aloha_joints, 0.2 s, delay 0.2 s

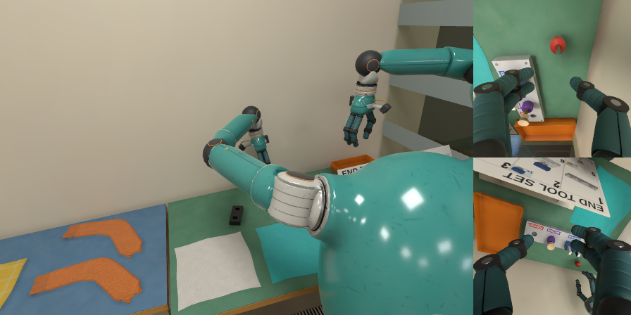R joints 126 55 -75 108 120 -93 -38, 374 -57 1134, 1 1 -100, -51 86 1, 52, tips 0 -35 145, 12 35 147, -12 34 146. L joints 89 55 -62 69 -85 89 35, 594 230 950, 0 -18 -98, 100 5 0, 51, tips 0 34 146, 12 -33 147, -12 -33 147. Torso joints 460. Base. Camera -438 358 1535, 89 -1 -46, -7 -99 -10
[1.545, 0.959, -1.078, 1.198, -1.490, 1.547, 0.617, 0.40, 0.000, 0.034, 0.146, 0.012, -0.033, 0.147, -0.012, -0.033, 0.147, 2.201, 0.955, -1.311, 1.885, 2.090, -1.624, -0.672, 0.42, 0.000, -0.035, 0.145, 0.012, 0.035, 0.147, -0.012, 0.034, 0.146, 0.460, 0.000, 0.000, 0.000]

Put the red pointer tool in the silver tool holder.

[1.497, 0.980, -1.080, 1.188, -1.509, 1.484, 0.752, 0.41, 0.000, 0.034, 0.146, 0.012, -0.034, 0.147, -0.012, -0.033, 0.147, 2.201, 0.954, -1.311, 1.884, 2.090, -1.624, -0.671, 0.42, 0.000, -0.035, 0.145, 0.012, 0.035, 0.147, -0.012, 0.034, 0.147, 0.460, 0.000, 0.000, 0.000]
